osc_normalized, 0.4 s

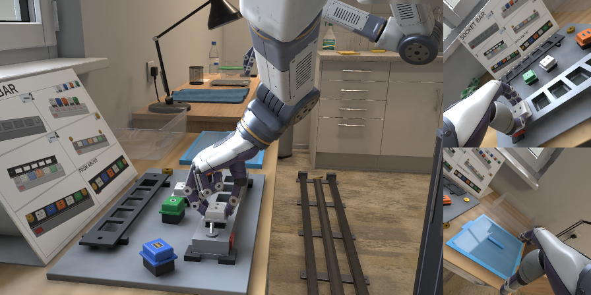R 309 -410 236, 0 0 -100, 100 0 0, 96, tips 15 -12 123, 21 106 124, 4 106 125, -13 107 122, -28 104 102. L 368 191 75, 2 1 -100, -100 3 -2, 26, tips 15 -26 124, 23 -68 125, 6 -67 125, -10 -43 56, -22 -42 51. Base. Camera 275 823 368, 13 -95 -28, -99 -14 0

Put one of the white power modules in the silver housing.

[0.000, 0.000, 0.000, 0.000, 0.000, 0.000, -1.00, 0.000, 0.000, 0.000, 0.000, 0.000, 0.000, 0.000, 0.000, 0.000, 0.000, 0.000, 0.000, 0.000, 0.000, 0.000, 0.000, 0.000, -0.062, 0.000, 0.000, 0.000, 0.77, 0.000, 0.000, 0.000, 0.000, 0.000, 0.000, 0.000, 0.000, 0.000, 0.000, 0.000, 0.000, 0.000, 0.000, 0.000, 0.000, 0.000, 0.000]
